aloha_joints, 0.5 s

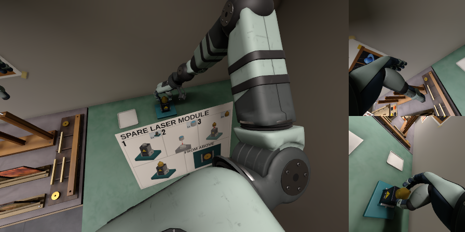R joints 126 18 -3 103 -26 -6 -63, 507 -190 113, -1 0 -100, 61 80 0, 37, tips 12 15 104, 20 63 105, 5 64 106, -8 34 55. L joints 168 -14 -21 103 -28 -28 11, 524 212 426, 0 0 -100, -100 0 0, 81, tips 13 10 103, 18 -89 104, 3 -89 105, -11 -90 102. Torso joints 769. Base. Head -29 60. Camera 112 -33 685, 43 -24 -87, -48 -88 0
[2.936, -0.249, -0.362, 1.801, -0.495, -0.493, 0.185, 1.00, 0.013, 0.010, 0.103, 0.018, -0.089, 0.104, 0.003, -0.089, 0.105, -0.011, -0.090, 0.102, 2.191, 0.309, -0.045, 1.802, -0.462, -0.110, -1.102, 0.45, 0.012, 0.015, 0.104, 0.020, 0.063, 0.105, 0.005, 0.064, 0.106, -0.008, 0.034, 0.055, 0.769, 0.000, 0.000, 0.000, -0.498, 1.051]

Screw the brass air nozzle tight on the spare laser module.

[2.939, -0.250, -0.362, 1.805, -0.495, -0.493, 0.184, 1.00, 0.013, 0.010, 0.103, 0.018, -0.089, 0.104, 0.003, -0.089, 0.105, -0.011, -0.090, 0.102, 1.923, 0.264, -0.021, 1.205, -0.824, -0.956, -1.573, 0.45, 0.012, 0.014, 0.104, 0.020, 0.063, 0.105, 0.005, 0.064, 0.106, -0.008, 0.034, 0.056, 0.769, 0.000, 0.000, 0.000, -0.498, 1.051]
